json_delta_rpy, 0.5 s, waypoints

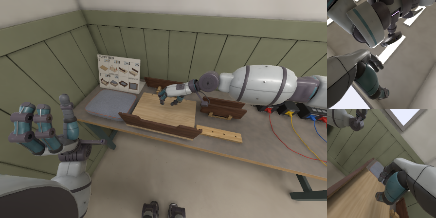R 570 17 1063, 21 30 -93, -1 95 30, 36, tips 21 30 153, 33 86 155, 9 86 154. L 278 284 1332, 54 -10 84, 82 29 -49, 69, tips 21 -13 153, 34 -103 154, 9 -103 154. Base. Head 5 50. Camera 128 6 1526, 64 6 -77, 9 -100 0

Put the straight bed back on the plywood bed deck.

{"right": {"position": {"x": 105.3, "y": 6.0, "z": -29.4}, "rotation": {"roll": 2.3, "pitch": 10.6, "yaw": -33.4}, "grip": 0.30, "thumb": {"thumb_x": 0.1, "thumb_y": -0.3, "thumb_z": 0.0}, "index": {"index_x": 0.3, "index_y": 0.4, "index_z": -0.4}, "middle": {"middle_x": 0.1, "middle_y": 0.1, "middle_z": 0.8}}, "left": {"position": {"x": 0.5, "y": 0.8, "z": 0.1}, "rotation": {"roll": 0.0, "pitch": 0.1, "yaw": -0.1}, "thumb": {"thumb_x": 0.3, "thumb_y": -0.6, "thumb_z": 0.2}, "index": {"index_x": 0.0, "index_y": 0.1, "index_z": 0.0}, "middle": {"middle_x": 0.0, "middle_y": -0.2, "middle_z": 0.0}}, "base": {"forward": 0.2, "left": -0.1, "turn_left": 0.0}, "head": {"pan": 0.1, "tilt": 0.0}}
